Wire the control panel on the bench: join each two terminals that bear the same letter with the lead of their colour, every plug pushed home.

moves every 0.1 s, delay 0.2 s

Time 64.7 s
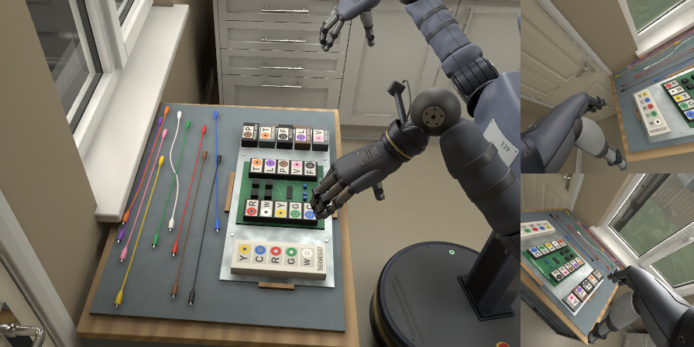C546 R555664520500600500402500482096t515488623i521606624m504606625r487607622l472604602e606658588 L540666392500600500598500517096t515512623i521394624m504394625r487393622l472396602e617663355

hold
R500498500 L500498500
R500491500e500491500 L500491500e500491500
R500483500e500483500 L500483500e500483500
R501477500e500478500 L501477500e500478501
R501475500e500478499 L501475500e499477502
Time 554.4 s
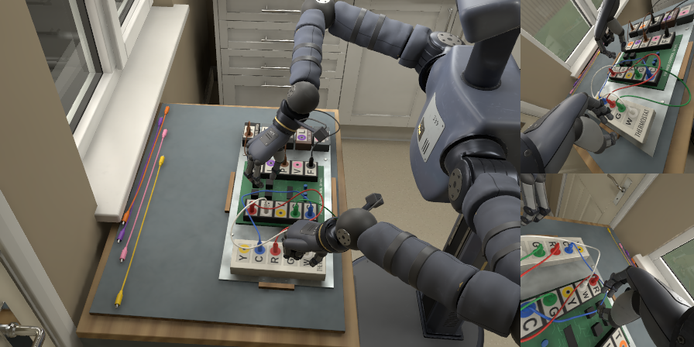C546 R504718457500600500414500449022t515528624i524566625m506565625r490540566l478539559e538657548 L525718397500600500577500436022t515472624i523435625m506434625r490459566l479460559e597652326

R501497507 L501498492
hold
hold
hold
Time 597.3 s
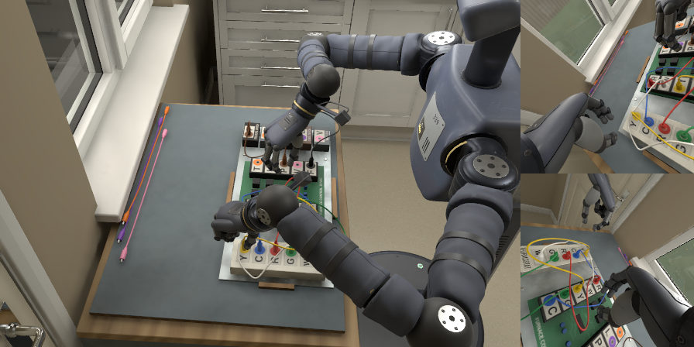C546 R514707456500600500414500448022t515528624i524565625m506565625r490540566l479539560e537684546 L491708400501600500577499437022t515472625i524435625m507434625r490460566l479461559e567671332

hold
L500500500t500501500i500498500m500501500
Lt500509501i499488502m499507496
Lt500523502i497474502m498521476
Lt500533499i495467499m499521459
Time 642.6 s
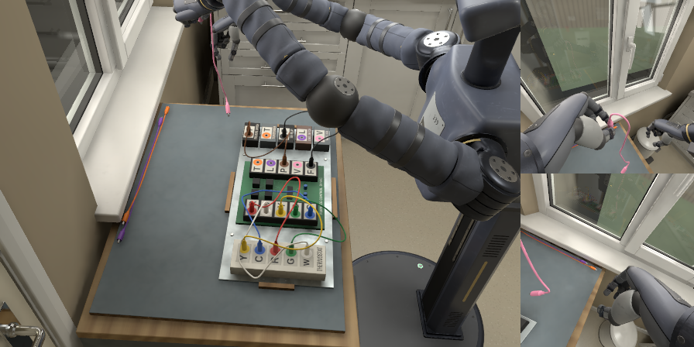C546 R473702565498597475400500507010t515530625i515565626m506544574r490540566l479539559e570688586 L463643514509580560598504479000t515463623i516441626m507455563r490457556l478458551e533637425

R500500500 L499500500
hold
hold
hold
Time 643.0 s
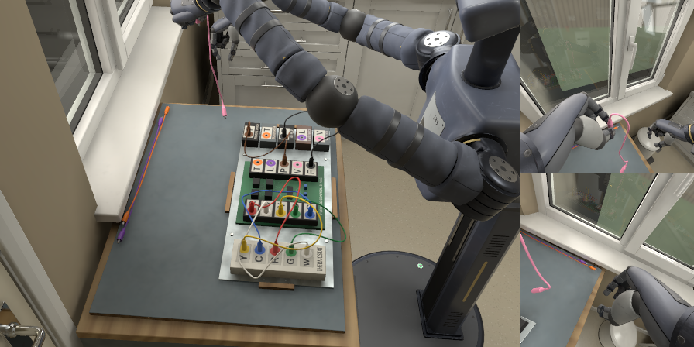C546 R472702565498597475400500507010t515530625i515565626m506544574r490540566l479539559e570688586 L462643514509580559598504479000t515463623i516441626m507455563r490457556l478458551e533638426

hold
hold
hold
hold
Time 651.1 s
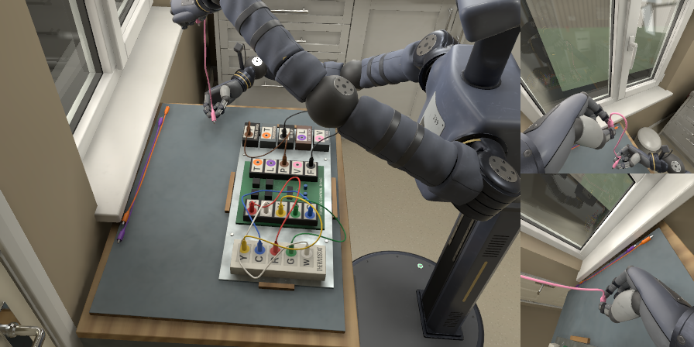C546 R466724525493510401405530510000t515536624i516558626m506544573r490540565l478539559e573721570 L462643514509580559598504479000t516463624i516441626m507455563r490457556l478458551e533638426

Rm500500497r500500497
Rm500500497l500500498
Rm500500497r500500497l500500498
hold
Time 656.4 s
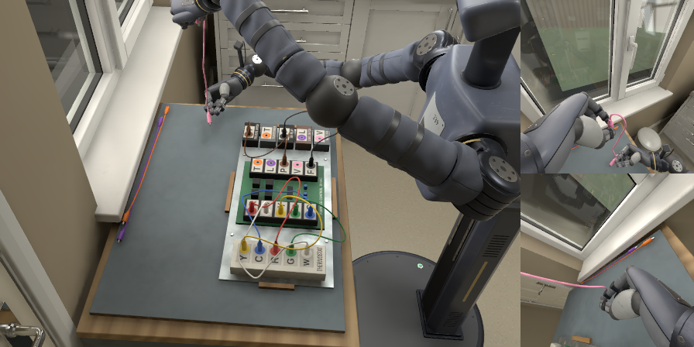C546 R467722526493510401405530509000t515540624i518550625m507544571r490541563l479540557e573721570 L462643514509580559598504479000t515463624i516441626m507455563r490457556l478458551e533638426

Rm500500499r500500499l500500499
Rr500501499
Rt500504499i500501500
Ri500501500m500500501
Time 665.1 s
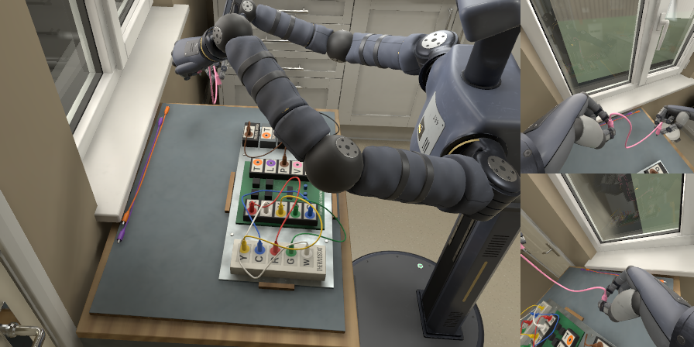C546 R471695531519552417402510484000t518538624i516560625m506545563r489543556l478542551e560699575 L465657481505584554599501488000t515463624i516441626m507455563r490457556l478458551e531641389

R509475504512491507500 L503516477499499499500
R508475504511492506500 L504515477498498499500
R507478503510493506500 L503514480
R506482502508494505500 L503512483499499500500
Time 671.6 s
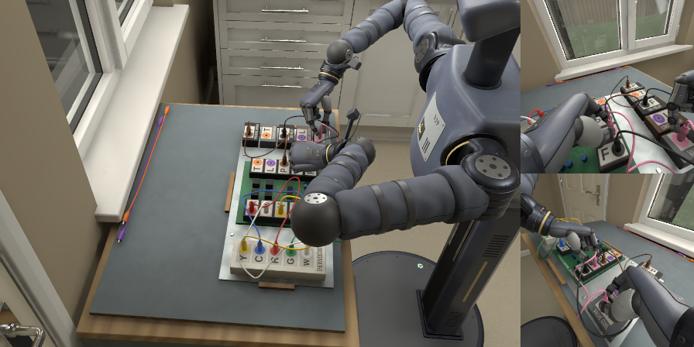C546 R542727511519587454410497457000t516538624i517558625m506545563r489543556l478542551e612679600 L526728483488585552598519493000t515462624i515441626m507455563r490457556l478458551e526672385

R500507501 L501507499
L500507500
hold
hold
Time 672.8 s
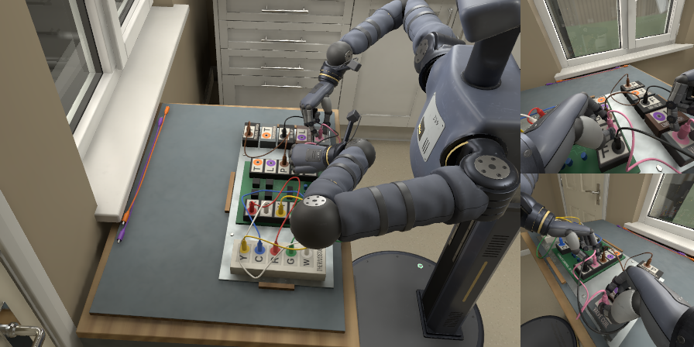C546 R543729512520587454410497456005t515533624i517562625m506544572r490541563l479540557e612679600 L526730482488585552598518493002t516463623i516437627m507455563r490457556l478458551e526674384

R494496513501500500500r500500501 L503496486499501500500m499501506r500502507l501502506e504494487
R494494514502498501500t500501500l501500501e501495499 L504495484498502500500t500502500i500501500m499500503l501500503e505491483
R497490511504495503500e502491501 L501492487494506500500t500501500r500501505l500500503e506480486
R501486507507491505500 L499488493490509500500i500501500m500500502r500500502l500500502
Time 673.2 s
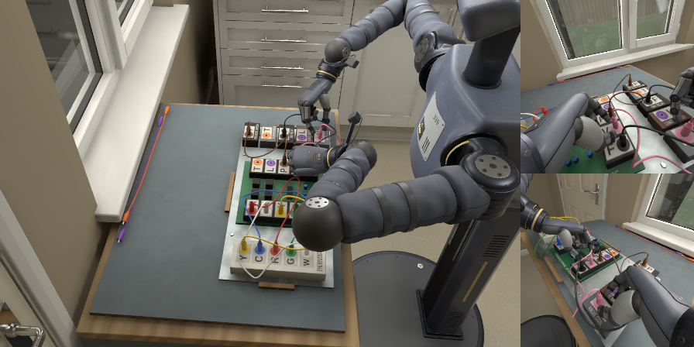C546 R541728515520587455410498456010t515529625i515564625m506543574r490540566l478540558e613676600 L527729479488585551598518492008t515469624i515435625m507456567r490459561l478460555e527671381

R503483503509489507500l500500501 L497486496488511501500m500500502r500500502
R503484502510488508500 L497486497487513501500m500500502
R503483502510488508500 L496485497487514500500m500500502l500500501
R504483501510488507500 L496485497486513500500m500500502e509461502
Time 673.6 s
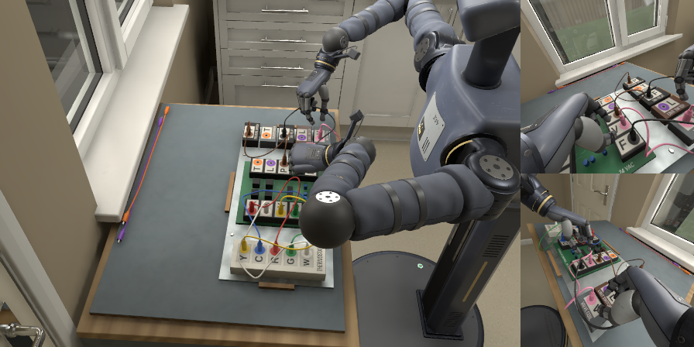C546 R541722519518592465416496446009t515530625i515564625m506543574r490540566l479539559e613674600 L527724474493591541596517478009t515470624i515435626m506457570r490460565l478460558e529661376

R504482501509488508500 L496485497486513501500m500500502e510462505
R504483502509488508500 L497486498487513501500m500500502l501501501e511466506
R504483501510488507500 L497486498487513501500
R504483501510489507500 L497486498487513500500
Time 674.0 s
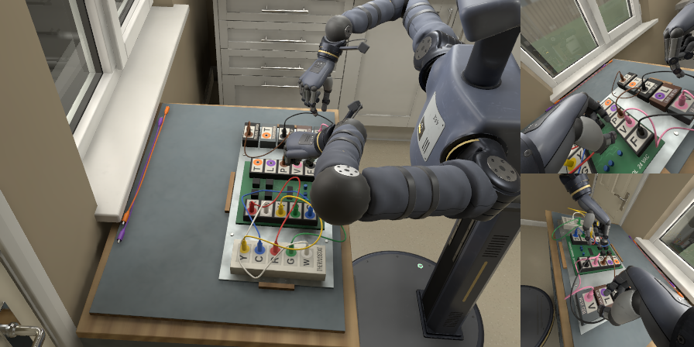C546 R542715520511598482428496431009t515530625i515564625m506543574r490540566l479539560e611676600 L526718472499597522589511456009t515470624i515435625m506457573r490460566l478460559e533645377

R503486501508490506500 L497489498489511500500
R502490501506493505500e493503499 L499492498491508500500
R501495500503496502500e496500500 L500496499495504500500
Re498499500
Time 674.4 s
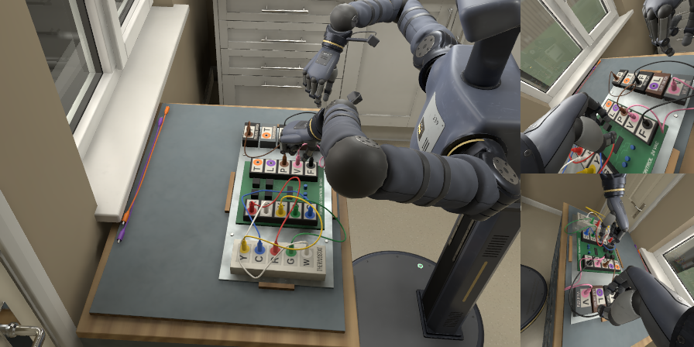C546 R543708522502600497441499420009t515530625i515564625m506543574r490540566l479539560e607681600 L524713471500600504580502439009t515470624i515436625m506457574r490460566l479461560e538633379

hold
R500500500
hold
hold
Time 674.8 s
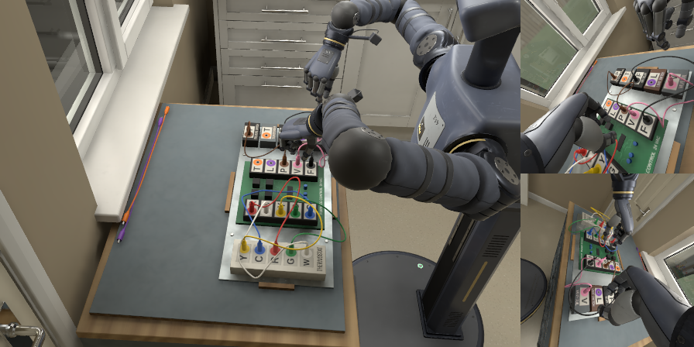C546 R543707522500600500444500417009t515530625i515564625m506543574r490540566l479539560e606680599 L524712470500600500577499437009t515470624i515436625m506457574r490460566l479461560e538631381

hold
Lt500505501i500494501m500500504
Lt500517502i500481502m499497520
Lt500531501i505468501m498476542
Lt500535498i506469498m499446544
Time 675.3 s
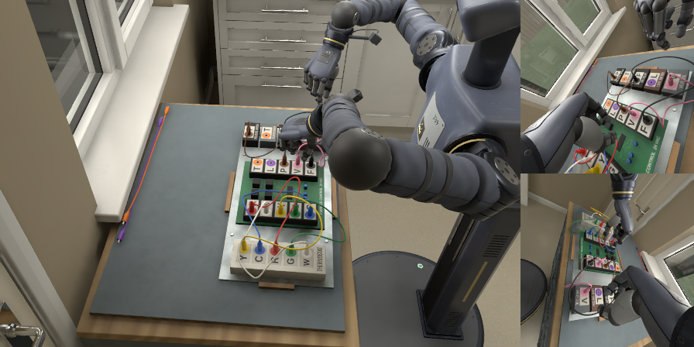C546 R543707522500600500444500417009t515530625i515564625m506543574r490540566l479539560e606680600 L524712470500600500577499437010t515471624i515434626m506457575r490460566l479461560e538631380

Lt500525497i506479496m501447527
Li505491497m502462507
Lm501483500
hold
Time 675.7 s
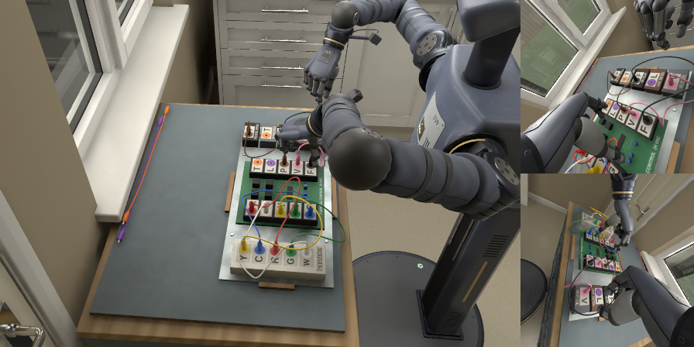C546 R543707522500600500444500417009t515530625i515564625m506543574r490540566l479539560e606680600 L524712470500600500577499437088t515508624i521400626m505410625r490460566l479461560e538631380

hold
Rt500496501i500506502m500500505
Rt500483502i501519503m499503521
Rt500469501i504531501m498523542
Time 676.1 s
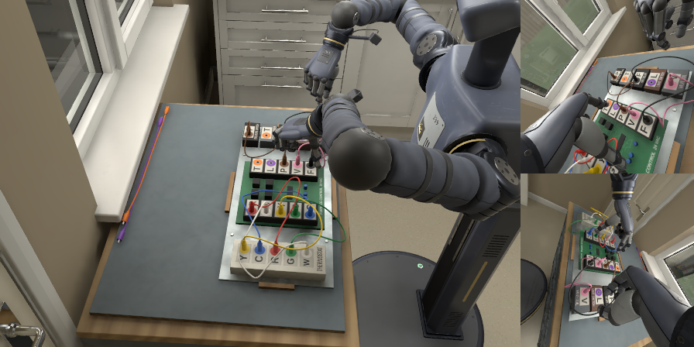C546 R543707522500600500444500417009t515530625i515564625m506543574r490540566l479539560e606680600 L524712470500600500577499437096t515512623i524399626m506394625r490460566l479461560e538631380

Rt500465497i507532497m498552543
Rt500475496i506522496m501556526
Ri505510497m502536506
Rm502517500
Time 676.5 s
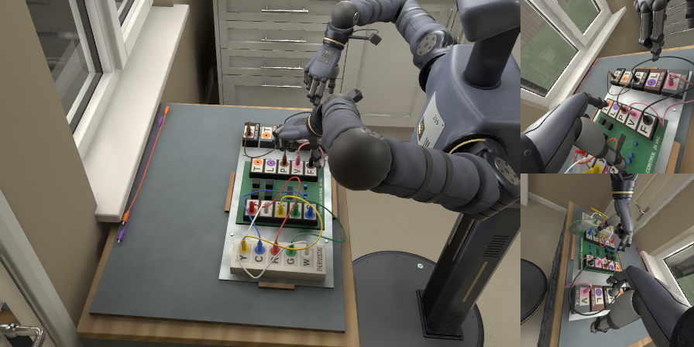C546 R543707522500600500444500417078t515496625i520599626m504579623r490540566l479539560e606680600 L524712470500600500577499437096t515512623i524399626m506394625r490460566l479461560e538631380

hold
hold
hold
hold
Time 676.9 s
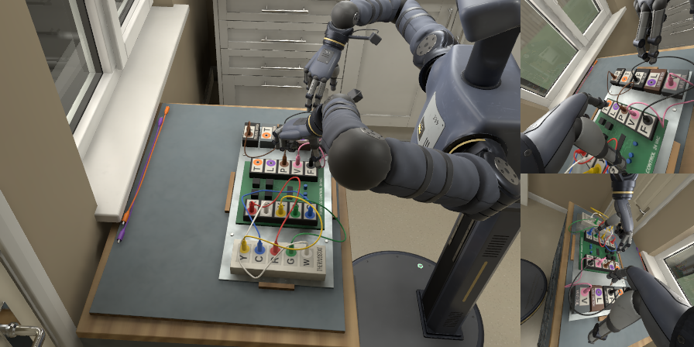C546 R543707522500600500444500417096t515488623i524606624m506606625r490540566l479539560e606680600 L524712470500600500577499437096t515512623i524399626m506394625r490460566l479461560e538631380

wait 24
Rt500505501i500497501m500498500 Lt500495501i500499499m500502500
Rt500514501i500486501m500490500 Lt500486501i500507500m500510500
Rt500515501i500484501m500488500 Lt500485501i500508499m500512500
Rt500512500i500488500m500488500 Lt500488500i500507499m500512500
Rt500512500i500488500m500488500 Lt500489500i500508499m500512500
Rt500513500i500488500m500488500 Lt500488500i500511500m500512500
Rt500513500i500488500m500488500 Lt500487500i500512500m500512500
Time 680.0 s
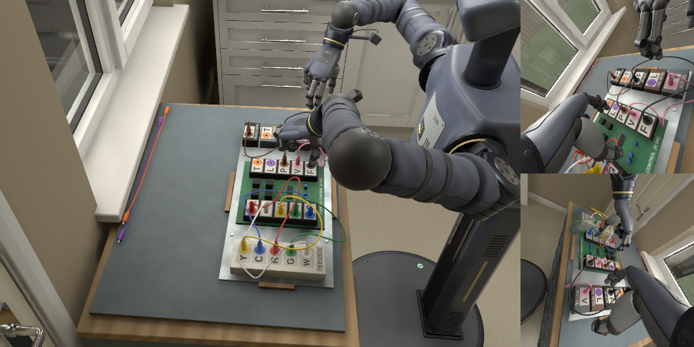C546 R543707522500600500444500417073t515504624i524590625m506594625r490540566l479539560e606680600 L524712470500600500577499437074t515496625i524408626m506406625r490460566l479461560e538631380

Rt500511500i500488500m500488500 Lt500490500i500512500m500512500
Rt500509500i500488500m500488500 Lt500491500i500512500m500512500
Rt500509500i500495500m500488500 Lt500491500i500512500m500512500
Rt500503500i500495500m500495500 Lt500499500i500501500m500501500
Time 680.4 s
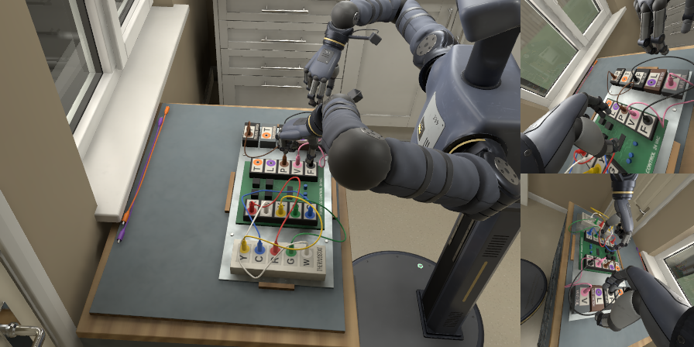C546 R543707522500600500444500417043t515519624i524574626m506579626r490540566l479539560e606680600 L524712470500600500577499437045t515482625i524422626m506422625r490460566l479461560e538631380

Rt500503500m500495500 Lt500501500i500502500m500501500
Rt500502499m500498499 Lt500500499i500501500m500501500
Rt500501500m500499500 Lt501494499i500505499m500505499r500500499l500500499
Rt500502500i500499500m500499500 Lt500495500i500504500m500504500r499500500
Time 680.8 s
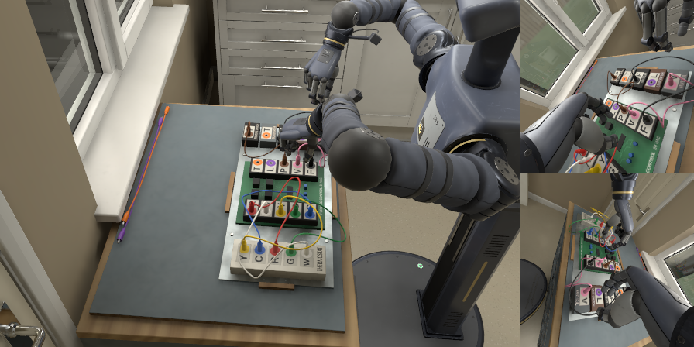C546 R543707522500600500444500417027t515526625i524566626m506568626r490540566l479539560e606680600 L524712470500600500577499437033t515477625i524430626m506429625r490460566l479461560e538631380

Rt501506499i499497499m500497499r500500498l500500499 Lt500497500i500502500m500501500r499500500
Rt500501500i499500500m500499500r500501500l500499500 Lt500501500r500500501
Ri500501500r500501500 Lt500499500i500501500m500501500
Rr500500501 Lt500501500m500501500l500500501
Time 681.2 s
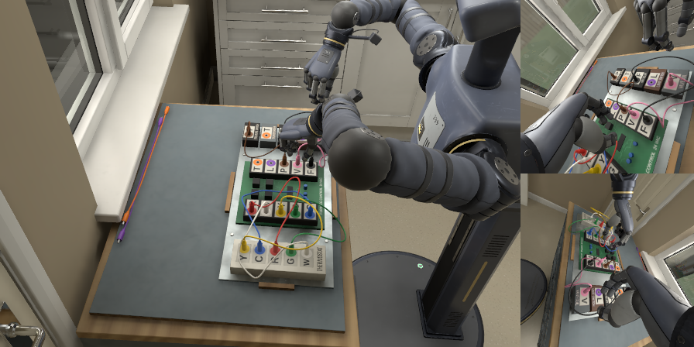C546 R543707522500600500444500417021t515529624i524564625m506566625r490540566l479539559e606680600 L524712470500600500577499437023t515472624i524434625m506433625r490460566l479461559e538631380

R499502499 L500501501t500498500i500501500r500500499
R499505498 L499503502t500499500i500499500m500501500r500500499
R498508497 L498506504i500499500
R496511496 L498508506
R495513495500500501500 L498508507t500501500
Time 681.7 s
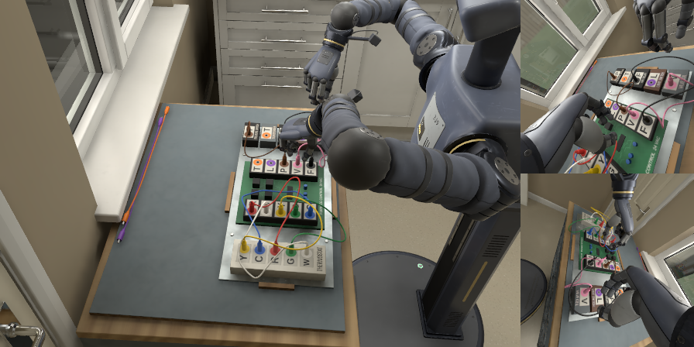C546 R543708522500600500444500417022t515528624i524565625m506566625r490540566l478539560e606681599 L524712471500600500577499437022t515471624i524435625m506434625r490460566l478461560e538631381

R495514494 L498508507500500501500
R496514494 L498509507
R496513495 L498509506
R496513495 L498509506
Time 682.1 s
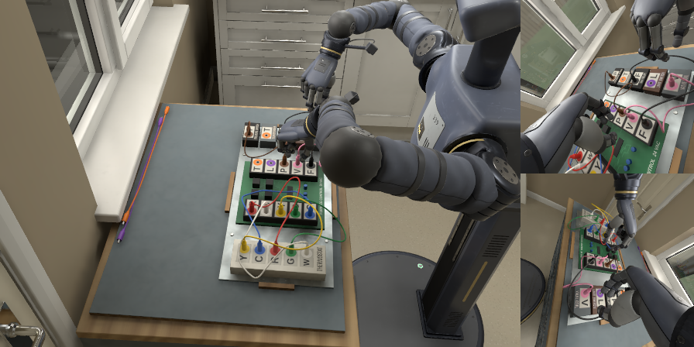C546 R541713519500600500444500417022t515528624i524565625m506566625r490540566l478539560e603685599 L523716474500600500577500437022t515472624i524434625m506435625r490460566l478461560e535633385

R496514494 L498509507
R499512493 L500507508
R502508492 L502506510
R505505490 L504504511e497500514
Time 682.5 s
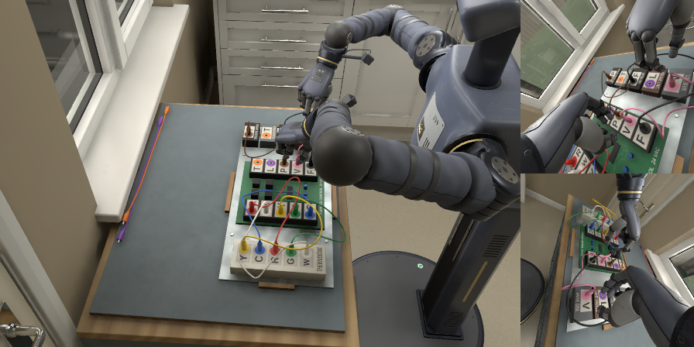C546 R539719517500600500443500417022t515528624i524565625m506566625r490540566l478539560e601690597 L522720477500600500577500437023t515472624i524434625m506435625r490460566l478461560e533636388

R507504489 L506503512
R507504490 L506504511
R505506493 L504506508
R503506497 L502507504m501500500
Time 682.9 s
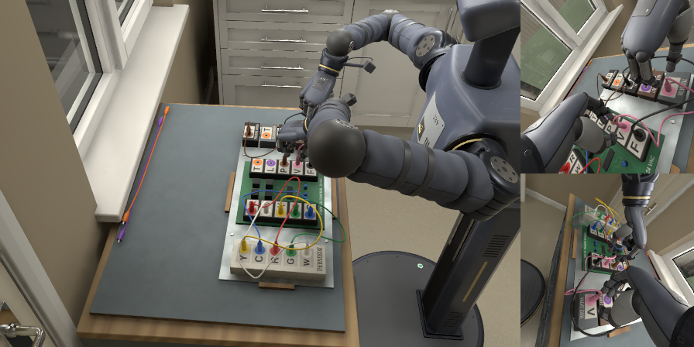C546 R541722513500600500443500418022t515528624i524565625m506566625r490540566l478539560e599693596 L524722481500600500577500437023t515472624i524434625m506435625r490460566l478461560e531637394

R501506499 L501506501
R500504500 L501505500
Lm500499501
hold
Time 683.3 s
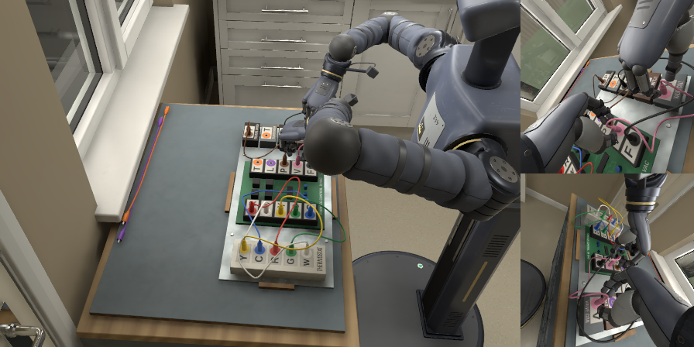C546 R542725511500600500443500418022t515528624i524565625m506566625r490540566l478539560e599694596 L525724483499600500577500437022t515472624i524434625m506435625r490460566l478461560e530639397

Lm500498501
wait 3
R499500499t500504500i500496500m500496500 Lt500497500i500504500m500503500
Rt500505500i500495500m500495500 Lt500496500i500505500m500505500
Rt500505500i500495500m500495500 Lt500496500i500505500
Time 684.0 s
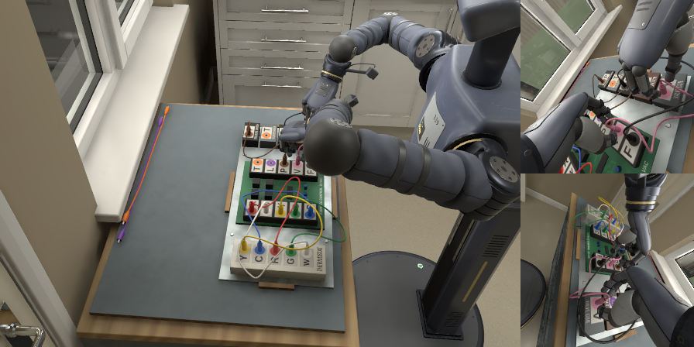C546 R542725511499600500443500417022t515528624i524565625m506566625r490540566l478539560e599694596 L525725484499600500577501437022t515472624i524434625m506435625r490460566l478461560e530640397

Rt500504500i500495500m500495500 Lt500496500i500505500m500505500
Rt500504500i500495500m500495500 Lt500497500i500505500m500505500
Rt500504500i500495500m500495500 Lt500497500i500506500m500505500
Rt500505500i500495500m500495500 Lt500496501i500506500m500506500
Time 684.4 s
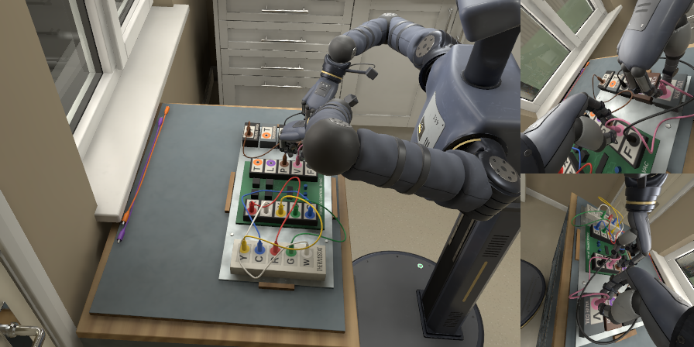C546 R542725511499600500443500418011t515534624i524559625m506560625r490540566l478539560e599695595 L525725484499600500577501437013t515468624i524440626m506439626r490460566l478461560e530640397

Rt500499500i500494500m500495500 Lt500496500i500506499m500506499
Rt500503499i499498499m500499499 Lt500495500i500506499m500507499
Rt501507497i499497498m500499498r500500498l501501498 Lt500499500i500505499m500505499
Rt501509497i499499498r500500497 Lt500495498i499502499m500504498l500500499
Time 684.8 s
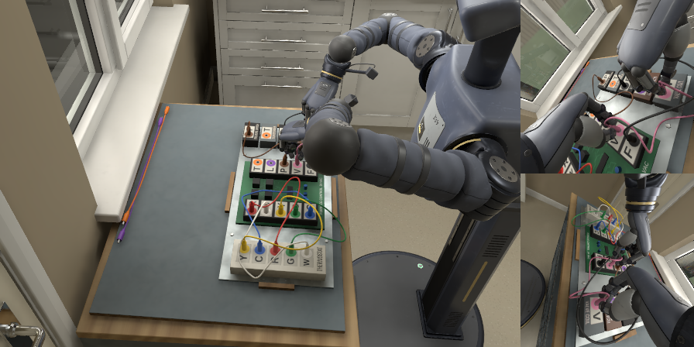C546 R542725511499600500443500418002t515536625i524554626m506553626r490540566l478539560e599695595 L525725484499600500577501437004t515464625i524447626m506443626r490460566l478461560e530640397

Rt501505499i500498499m500499500r500500497l501500497 Lt501490497i498504499m500505497r500499498l501499498
Rt501504499i499496499m500498500r500500497l500500497 Lt501488496i498504498m500506497r500500497l501500497
Rt501505499r500500497 Lr500500497l501499497
Ri499495498m500498499r500500497l500501498 Lr500500497
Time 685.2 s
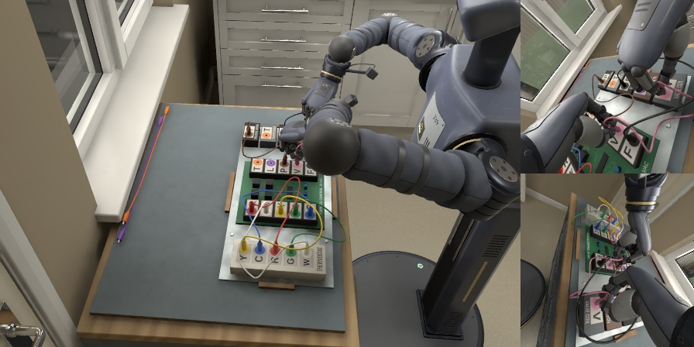C546 R542725511499600500443500418000t515539624i524555625m506553624r490540564l479539557e599695595 L525725484499600500577501437000t515461624i524450625m506446625r490460565l479461559e530640397

Rr500501497l501501498 Lr500500497l501500498
Lr500500497l500500498
Rt501506498i499496499r500501498l500501498
R501501501 L503502500r500499497l500500498
